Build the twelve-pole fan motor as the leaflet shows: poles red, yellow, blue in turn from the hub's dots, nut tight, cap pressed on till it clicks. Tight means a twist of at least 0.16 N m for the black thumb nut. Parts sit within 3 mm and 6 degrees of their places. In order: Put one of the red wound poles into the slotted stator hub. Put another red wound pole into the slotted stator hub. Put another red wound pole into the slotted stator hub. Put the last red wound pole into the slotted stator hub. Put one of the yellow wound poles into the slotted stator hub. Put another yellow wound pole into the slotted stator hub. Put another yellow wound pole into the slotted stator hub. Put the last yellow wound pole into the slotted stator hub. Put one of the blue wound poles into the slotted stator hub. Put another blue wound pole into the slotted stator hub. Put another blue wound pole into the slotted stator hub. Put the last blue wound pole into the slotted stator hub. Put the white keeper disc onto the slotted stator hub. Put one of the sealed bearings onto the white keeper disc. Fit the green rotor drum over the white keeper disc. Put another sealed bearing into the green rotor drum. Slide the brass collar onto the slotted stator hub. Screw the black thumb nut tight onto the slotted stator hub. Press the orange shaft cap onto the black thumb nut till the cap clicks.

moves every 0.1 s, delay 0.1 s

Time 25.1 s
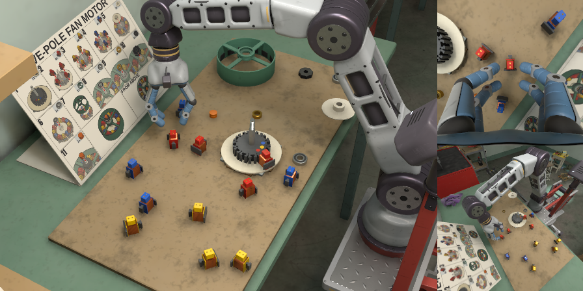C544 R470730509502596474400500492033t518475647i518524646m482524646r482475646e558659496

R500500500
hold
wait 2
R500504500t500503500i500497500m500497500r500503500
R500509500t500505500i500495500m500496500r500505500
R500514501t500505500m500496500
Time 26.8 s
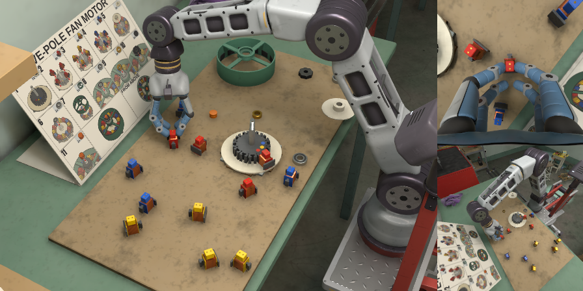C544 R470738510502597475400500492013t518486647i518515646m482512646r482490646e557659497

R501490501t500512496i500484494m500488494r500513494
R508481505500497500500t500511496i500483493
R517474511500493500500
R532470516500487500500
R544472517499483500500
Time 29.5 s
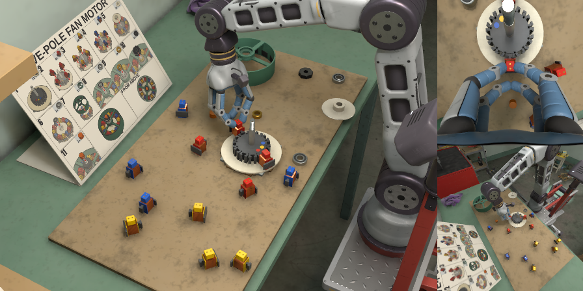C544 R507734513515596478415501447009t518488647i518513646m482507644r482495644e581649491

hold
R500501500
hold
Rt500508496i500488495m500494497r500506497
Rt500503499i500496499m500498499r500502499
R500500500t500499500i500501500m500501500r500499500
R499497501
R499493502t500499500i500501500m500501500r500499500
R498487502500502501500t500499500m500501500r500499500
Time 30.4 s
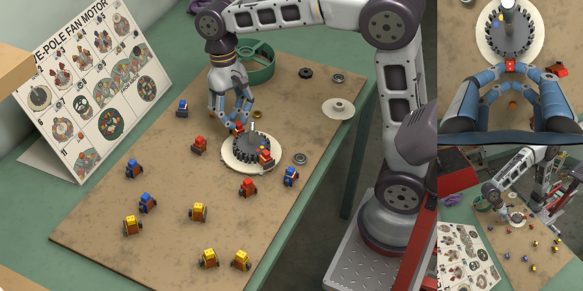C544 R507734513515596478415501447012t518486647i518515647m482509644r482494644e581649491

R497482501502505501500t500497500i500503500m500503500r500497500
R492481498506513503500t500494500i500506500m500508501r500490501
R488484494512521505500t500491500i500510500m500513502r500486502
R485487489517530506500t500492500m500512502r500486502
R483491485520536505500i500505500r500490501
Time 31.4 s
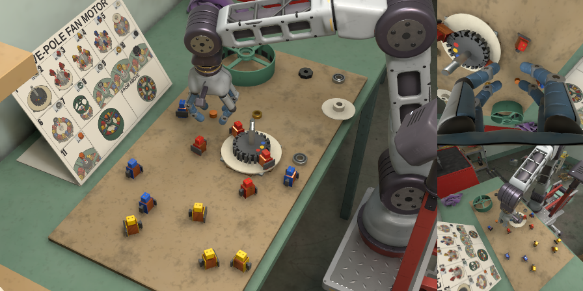C544 R493723505509597523406501534033t518476647i518525647m482524646r482476646e578649482

R485511488512523494500
R492512494507513496500
R497511497503506498500
R501505500
R500503500
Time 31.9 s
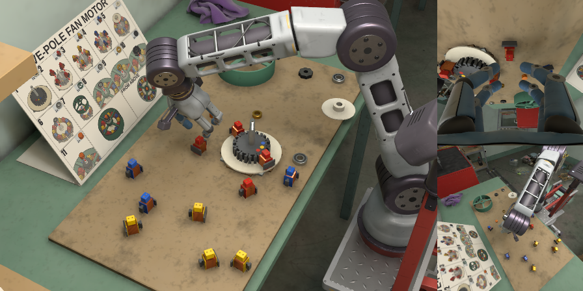C544 R488727501525591533420500560033t518475647i518525647m482524646r482476646e566653480

hold
hold
R500504500t500503499i500498500m500499500r500501500
R500508501t500506499i500495500m500495500r500504500
R500513501t500506500
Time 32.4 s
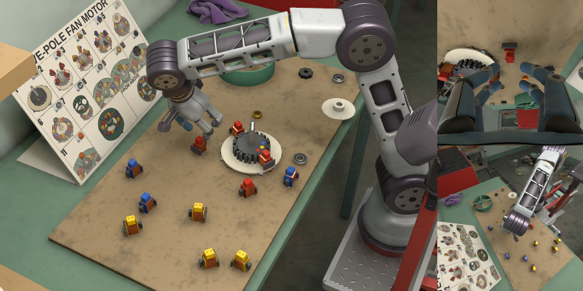C544 R488729501524591533420500560029t518478646i518523647m482523646r482477646e566654480

R501515501i500495500r500504500
R500514500t500504500i500495500m500495500r500504500
R500510500t500505500i500495500r500504500
Rt500505500i500495500m500496500r500504500
Rt500505500i500495500m500495500r500504500
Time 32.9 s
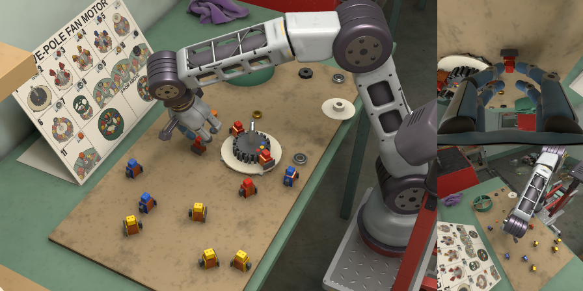C544 R488735501525591533420500560014t518486647i518516647m482516646r482483646e564654480

R500500500t500504500i500495500r500504500
R500500500t500500499i500499500m500495500r500504500
R500499500t500500499r500504500
R500498500t500504499i500495498m500498499r500502499
R500495500t500508498i500490496m500494497r500506497
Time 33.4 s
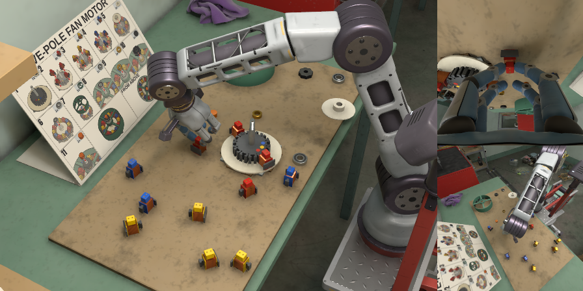C544 R488735501524591533420500560012t518487647i518514647m482511646r482488646e565654480

R501491499500501500500t500512496i500484494m500489495r500511495
R507484496500504500500i500483493m500488495r500511495
R515478492500509500500t500511495i500483493
R527472485500516500500i500483493
R536472479500521500500
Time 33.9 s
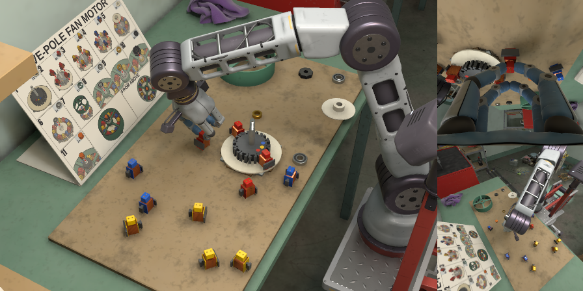C544 R494726498528591529428500569009t518489647i518513647m482505644r482493644e570652480

R537480478500521500500
R531491482500518499500
R519504489499511499500
R509512495499505499500
R502515499
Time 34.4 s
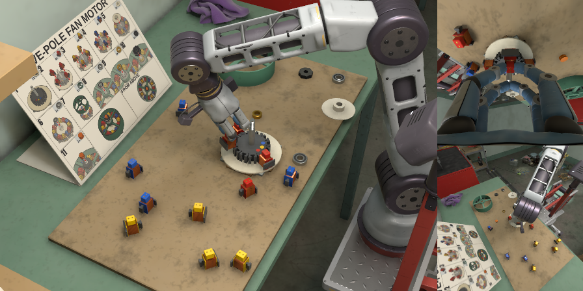C544 R507723490535591521447500585009t518489647i518513647m482505644r482493644e579649479

R500511500
hold
R500502500
R500500500
hold
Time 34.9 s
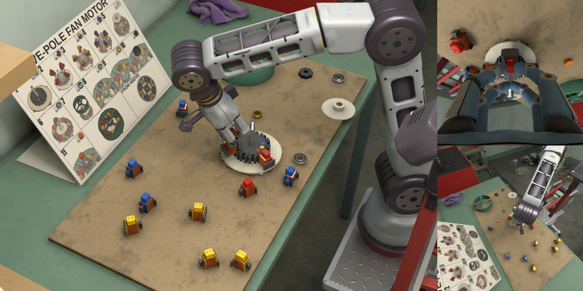C544 R507726490535591521447501585009t518489647i518513647m482505644r482493644e578649479

hold
R500501500501500500500
R501502500
R501505500501500499500
R501506500
R500509499
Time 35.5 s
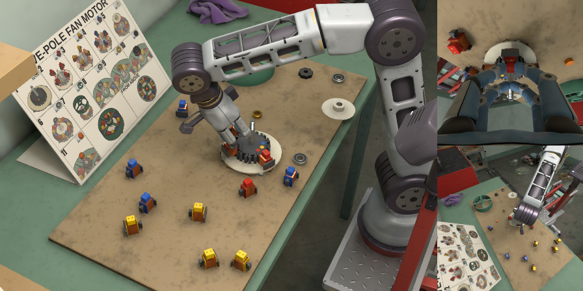C544 R508728490536591522447500585009t518489647i518513647m482505644r482493644e577650479

R500509499
R499510500
R500508500
hold
hold
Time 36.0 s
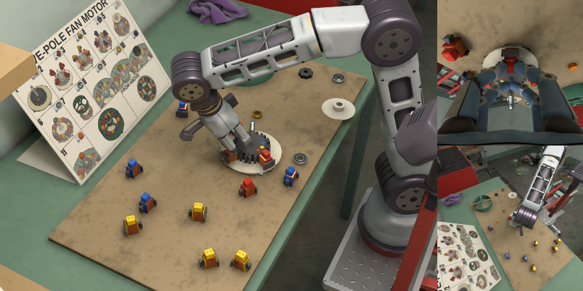C544 R508732490536591522447500585009t518489647i518513647m482505644r482493644e576650479

hold
Rt500506498i500491497m500496499r500504499
R500499500t500501500i500499500m500499500r500501500
R499496500t500499500i500501500m500501500r500499500
R499492499
R499487497499500501500t500499499i500500499m500501499r500499499
R501483494498500504500i500501500m500501500r500499500
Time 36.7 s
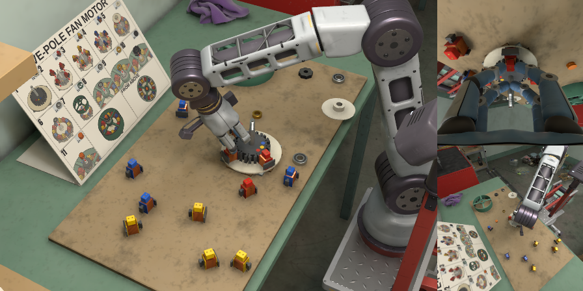C544 R507729489536591522447500585012t518487647i518515647m482507644r482492644e577650479

R507484485493500512500t500495500i500505500m500507501r500493501
R515488475487499520500t500492500i500508500m500512502r500488502
R523494465482499528500t500490500i500509499m500515502r500486502
R526502461479499532500m500512501
R524509465481499529500i500503500m500507501r500494501
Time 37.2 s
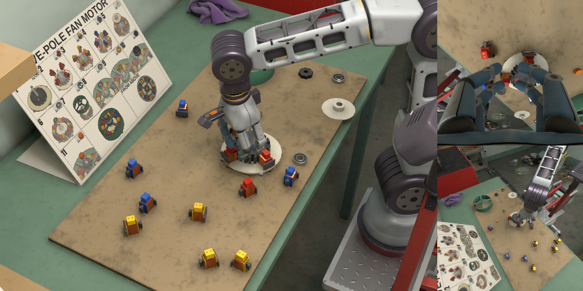C544 R514725475499600500446500584030t518477646i518523646m482521646r482479646e608645479

R518515474485499522500
R509515485491500512500
R504511494496500505500m500501500
R501507499
hold
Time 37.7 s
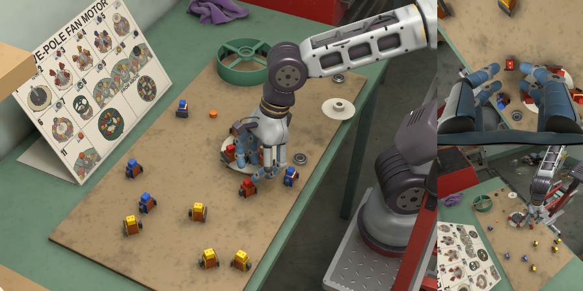C544 R519730467479597486446500584033t518476646i518524647m482524647r482476646e624647480

R500501500
hold
Rt500501500i500498500m500499500r500501500
R500504500t500504500i500495500m500495500r500504500
R500508501i500495500
R500514501t500504500i500495500m500495500r500504500
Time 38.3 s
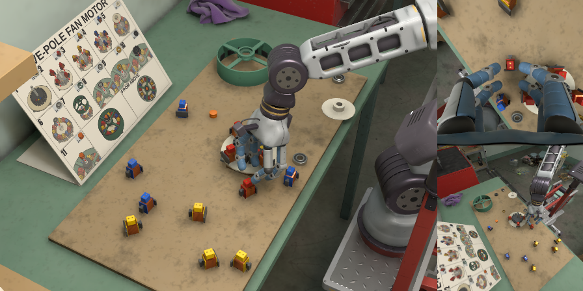C544 R519732468479597486446501584026t518479646i518521647m482521646r482479646e623647480

R500516501t500504500i500495500m500495500r500504500
R500514500t500504500i500495500m500495500r500504500
R500510500t500504500i500495500m500495500r500504500
Rt500504500i500495500m500495500r500504500
Rt500504500i500495500m500495500r500504500
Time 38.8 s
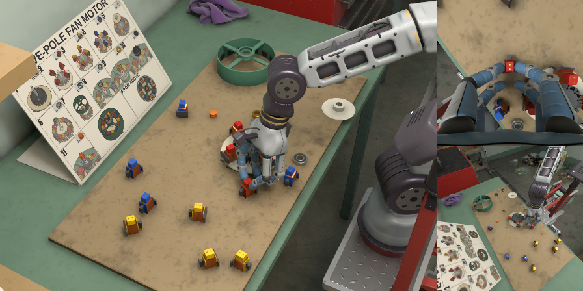C544 R519738468479597486446501584014t518485646i518514647m482514647r482484646e621646480

Rt500504500i500496500m500496500r500504500
Rt500499500i500500499r500504500
R500499500t500502499i500495498m500497499r500503499
R500498500t500506497i500489495m500492496r500507496
R500495500t500511496i500484494m500487494r500512495
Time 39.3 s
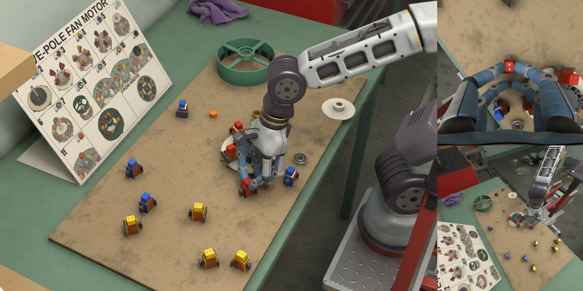C544 R519738468479597486446501584011t518486646i518512646m482508645r482490645e621646480

R502491501r500511495
R508484504t500511496
R517477509i500485494
R529473518
R538474527
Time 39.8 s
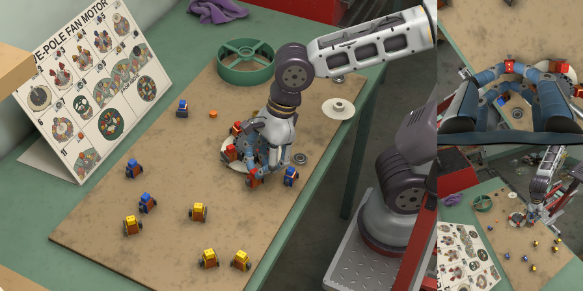C544 R525729472479597485445501584009t518487646i518512647m482505644r482493644e631648479

R538478537500501500500
R530482545
R515487552
R502492556501501499500
R493501551
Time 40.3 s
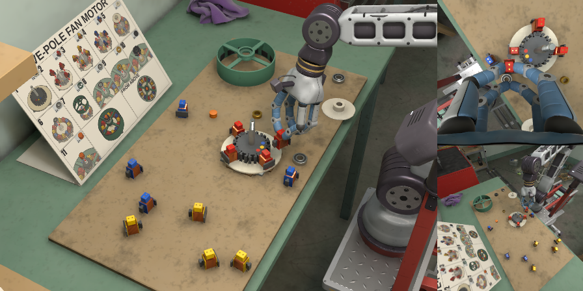C544 R537720494478596485447501584009t518487646i518512647m482505644r482493644e637651466

R490509542501501499500
R491517526
R495519512
R499517503
R500512501
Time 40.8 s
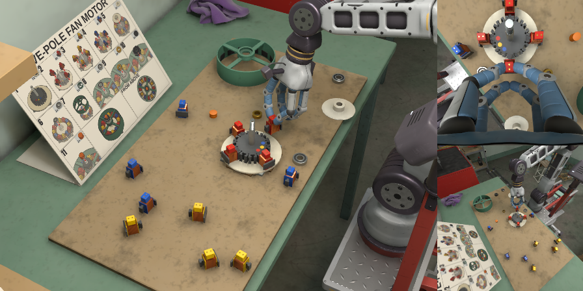C544 R534728506479597486447501585009t518487646i518512647m482505644r482493644e626648467

R500506500
hold
hold
hold
R500501500499501502500
R499502501
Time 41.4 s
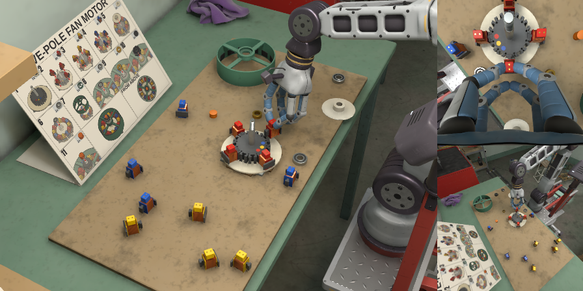C544 R534729506478596486448501585009t518487646i518512647m482505644r482493644e627648467

R500505501
R500507500500500501500
R500509500
R500510500
R500509500
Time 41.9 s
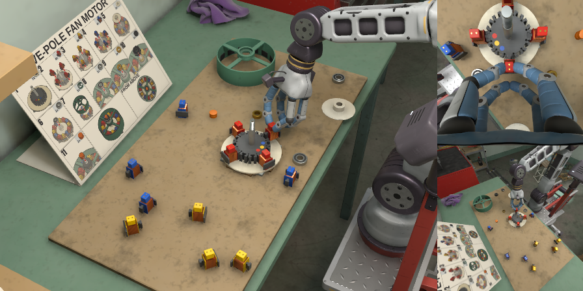C544 R534733507476596485448500585009t518487646i518512647m482505644r482493644e626648467

R500507500
hold
hold
hold
Rt500508497i500489496m500494498r500506498
R500499500t500503499i500496499m500498499r500502499
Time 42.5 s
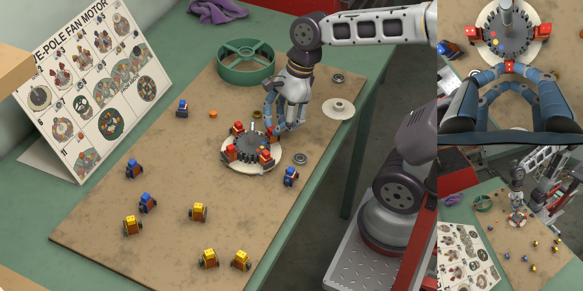C544 R534735507476596485448500585009t518487646i518512647m482505644r482493644e625648467

R501495500t500499500i500501500m500501500r500499500
R502490500
R502483497500502499500t500499500m500501500r500499500
R502479491501504498500t500499500i500500499m500501500r500499500
R501478474502509495500t500496500i500504500m500507501r500495501
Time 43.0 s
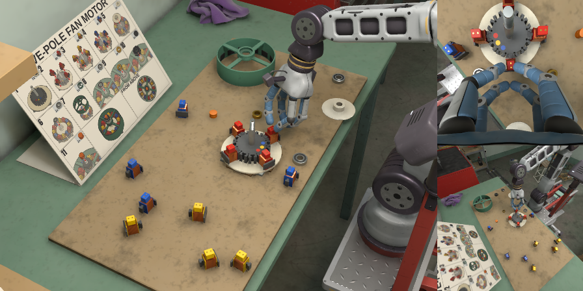C544 R535729505477596487450500587012t518485647i518513647m482507644r482491644e629649466

R500481457504514492500t500493500i500508500m500512502r500490502
R498485448504517490500t500491500i500511500m500515502r500486502
R496489447503518490500m500512501
R494492445502519489500t500497500r500493501
R492494438502522487500
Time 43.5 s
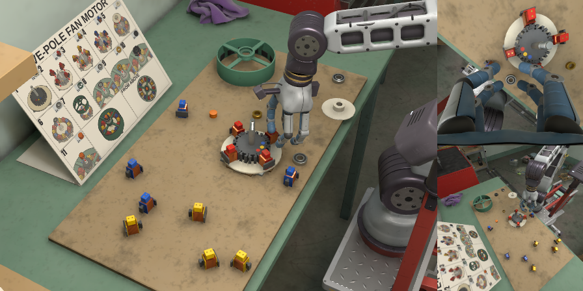C544 R534721481491600498477500597032t518476647i518524647m482523646r482477646e633649478

R488495432501524485500m500502500r500498500
R484496430500525485500
R480498430498525485500
R476500431496525484500
R473501433495526484500
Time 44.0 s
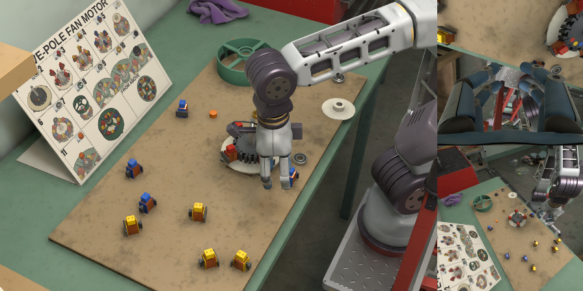C544 R526719446516599498520499598033t518476647i518525647m482524646r482476646e605645479

R471504435494526485500
R470507438493524486500
R473514448493520488500
R478518461494516492500
R487518478496510496500
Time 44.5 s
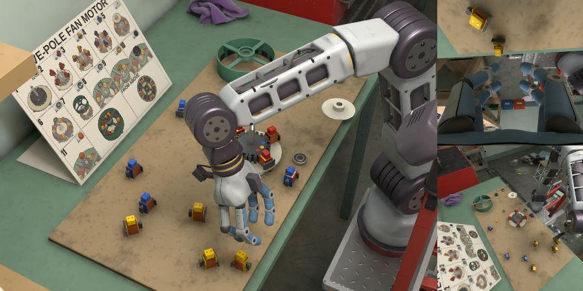C544 R514724417533592480554499584033t518476647i518525647m482525646r482476646e578650467

R493514491497505498500
R498508498
R499503500
hold
hold
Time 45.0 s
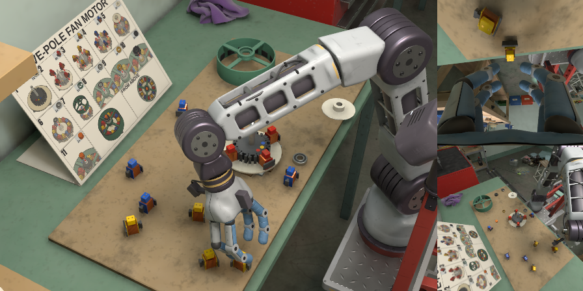C544 R512727415534591476558500582033t518476647i518525647m482525646r482476646e576651467

R500504501t500502500i500498500m500499500r500502500
R500509501t500505500i500495500m500496500r500505500
R500514501t500505500
R500516500t500505500i500495500m500496500r500505500
R500514500t500505500i500495500m500496500r500505500
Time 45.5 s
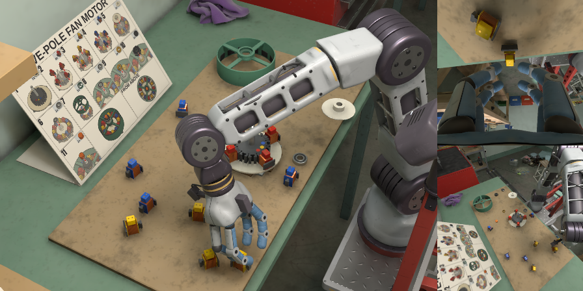C544 R512732415534591476558500582023t518481647i518520647m482521646r482480646e575651466

R500510500t500505500i500495500m500496500r500505500
R500505501t500505500i500495500m500496500r500505500
Rt500505500i500495500m500496500r500505500
Rt500505500i500495500m500496500r500505500
Rt500500499i500499500m500496500r500504500
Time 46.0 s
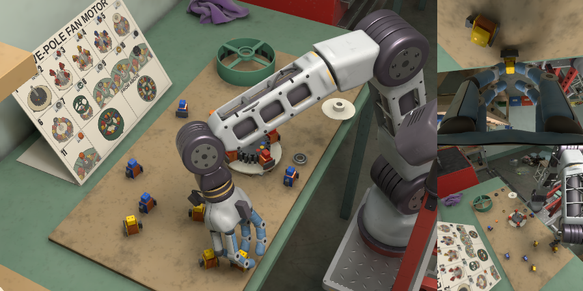C544 R512735415534591476558500582011t518487647i518514647m482515646r482487647e574651466

R500499500t500500499m500496500
R500498500t500502499i500498499m500498500r500501500
R500495500t500507498i500492497m500496498r500505498
R499491502t500511497i500486495m500491496r500510496
R497484511500499500500t500512495i500483492m500488494r500514493
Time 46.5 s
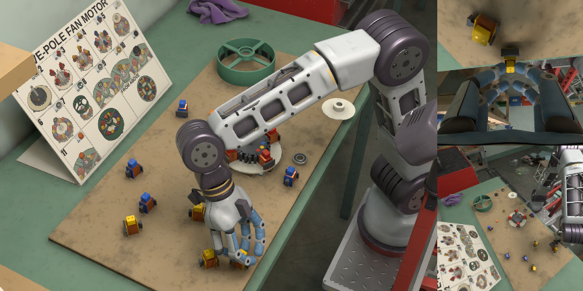C544 R512733415533591476558500582010t518488647i518514647m482509645r482493645e575651466

R494478523i500483493r500510495
R489477539500498500500i500483493
R486479551500498500500m500492497
R486484559500498500500
R488486562500497500500
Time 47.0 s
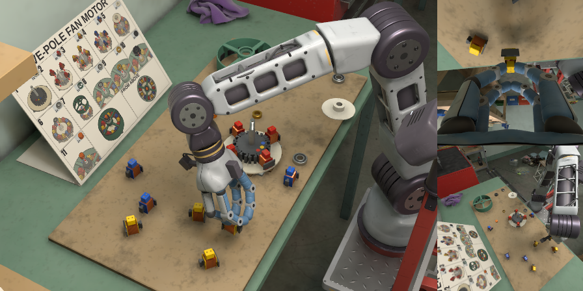C544 R507723436534591477556501583009t518489646i518514647m482507644r482496644e576650473

R490489564
R492490564501497500500
R496491564501497500500
R499492565501497500500
R502494566501497500500
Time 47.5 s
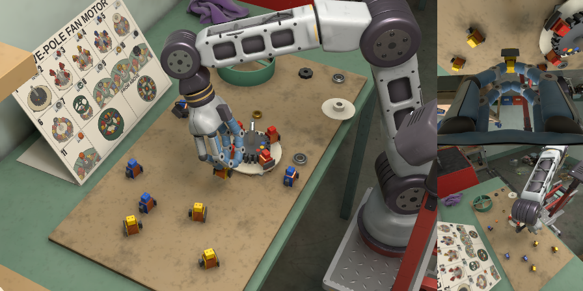C544 R504717469535591478552501586009t518489646i518514647m482507644r482496644e576650481

R504496565501497499500
R506500562501497499500
R507505557501497500500
R506512543
R504517527
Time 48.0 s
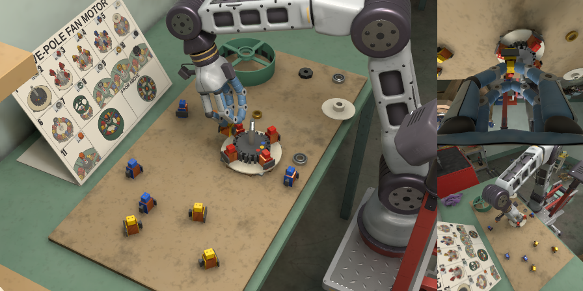C544 R507718498536591479548501588009t518489646i518514647m482507644r482496644e575650488

R502517512
R501512504
R500506500
hold
hold
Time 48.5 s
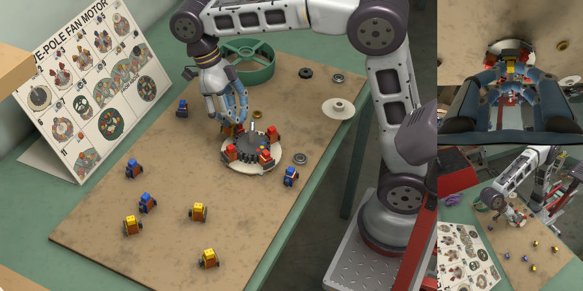C544 R507724501536591480548500588009t518489646i518514647m482507644r482496644e574651489

hold
R500502499500499499500
R500505499499499497500
R500508500
R500510500
R500511500
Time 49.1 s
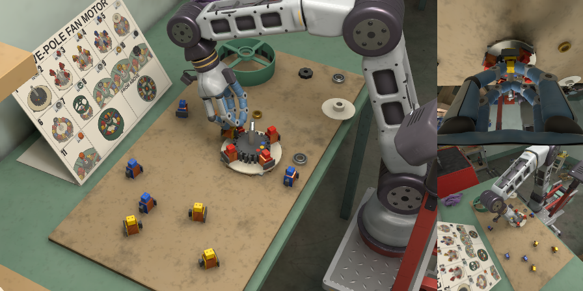C544 R507727501539590480547500588009t518489646i518514647m482507644r482496644e573652489

R499512500
R500511500
R500509500
R500505500
hold
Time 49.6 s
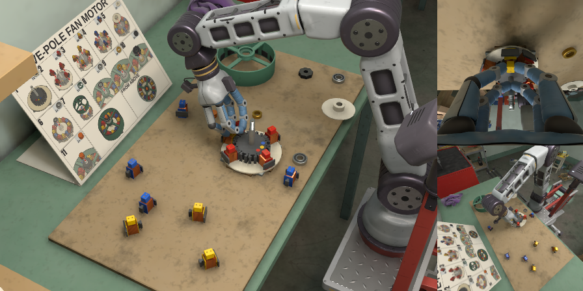C544 R507732501538590480547500588009t518489646i518514647m482507644r482496644e571652490

hold
Rt500508497i500487495m500494497r500506497
R500499500t500503499i500495498m500498499r500502499
R499496500t500499500i500501500m500501500r500499500
R498491500
R497485498500499500500t500499500i500501500m500501500r500499500
R495480493501497502500m500501500r500499500
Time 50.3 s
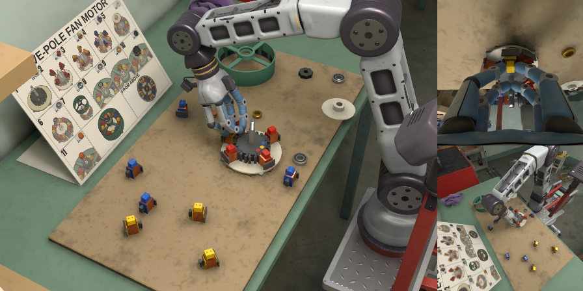C544 R507729501538590480547500588012t518487647i518515647m482509644r482494644e572652489

R491479478502493505500t500497500i500503500m500504501r500494501
R488482462504489509500t500493500i500506500m500509502r500489502
R487488448505485512500t500490500i500509500m500513502r500485502
R487492441504482514500t500491500m500512502r500487502
R489495438503481515500m500508501r500491501
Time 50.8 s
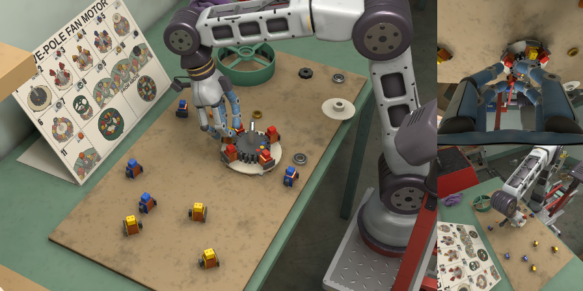C544 R501721485528596492530499595027t518479647i518522647m482519646r482482646e578649481

R491497437502482515500
R494499437501482516500
R496501437500481516500
R500503438499481516500
R502505438498482516500
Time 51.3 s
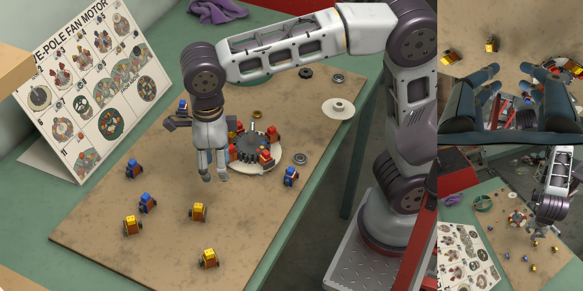C544 R497720453503600501497499600033t518475647i518525647m482524647r482476647e587647474

R504507438497482515500
R506510441496482515500
R506516450496485512500
R506519462496488510500
R503519478497493505500
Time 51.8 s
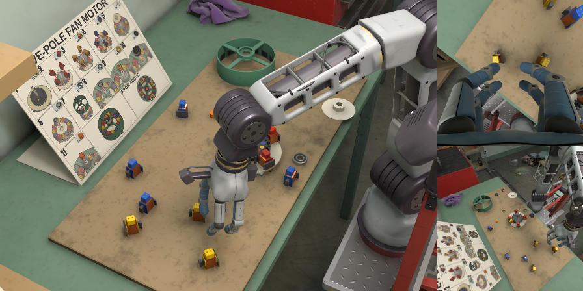C544 R498726424479598494468499595033t518475647i518525647m482524647r482476647e593647472

R501514491498497502500
R499509499
hold
hold
R500500500
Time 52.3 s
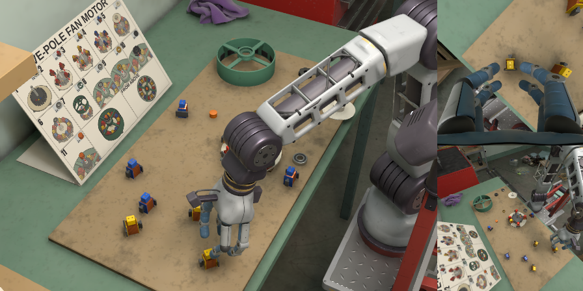C544 R499730420477597491464500593033t518475647i518525647m482524647r482476647e593647472

R500501500t500502500i500497500m500498500r500502500
R500504500t500506500i500494500m500495500r500505500
R500508501500500501500m500495500r500505500
R500513501t500506500i500494500m500495500r500505500
R501516500t500506500i500494500m500495500r500505500
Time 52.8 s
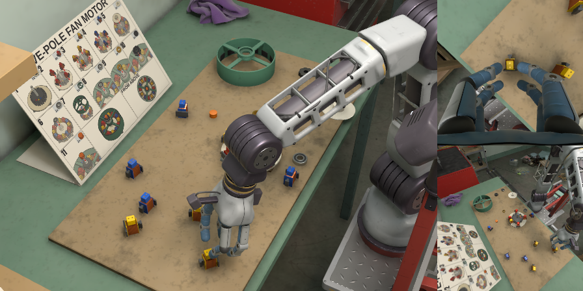C544 R499733420476597491464500593022t518481647i518519647m482519647r482480647e593647472

R500515500t500506500i500494500m500495500r500505500
R500510500t500506500i500494500m500495500r500506500
Rt500505500i500494500m500495500r500506500
Rt500502499i500498499m500499499r500501499
Rt500505497i500492496m500494497r500505497
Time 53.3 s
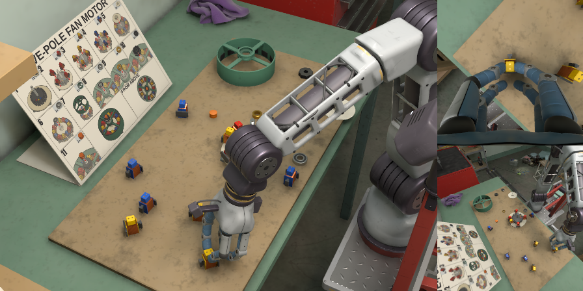C544 R499738420476597491464500593011t518487648i518514648m482513647r482488647e592647471

Rt500509495i500487493m500490495r500510495
Rt500511495i500484493m500487495r500513495
R500498500
R500494500r500506497
R502489502m500494497r500506497
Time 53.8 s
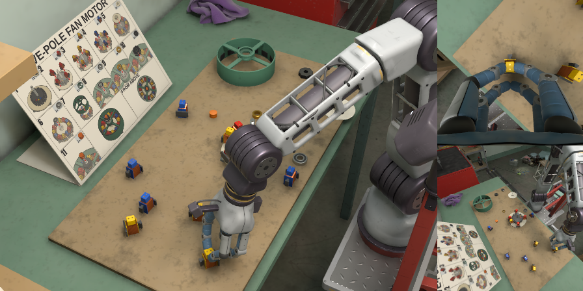C544 R499737420476597491464500593009t518488646i518513646m482506644r482494644e592647471

R510483509500498500500
R520478518500495500500
R533478530500492500500
R541481539500490500500
R545484546500488500500
